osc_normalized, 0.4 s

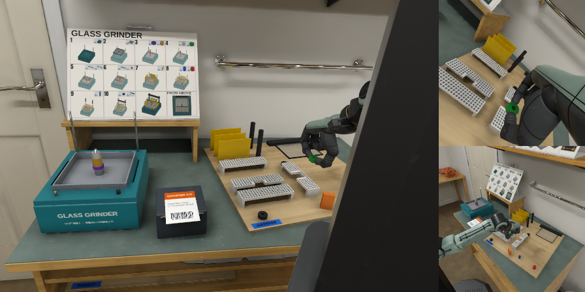R 455 175 135, 4 3 -100, 68 73 5, 9, tips 22 36 128, 24 74 131, 8 54 76, -13 52 68. Base. Camera -291 122 509, 81 38 -44, 44 -90 5

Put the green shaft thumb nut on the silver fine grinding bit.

[-0.322, 0.564, 0.071, -0.006, -0.001, 0.228, 1.00, 0.000, 0.000, 0.000, 0.000, 0.000, 0.000, 0.000, 0.000, 0.000, 0.000, 0.000, 0.000, 0.000, 0.000, 0.000]
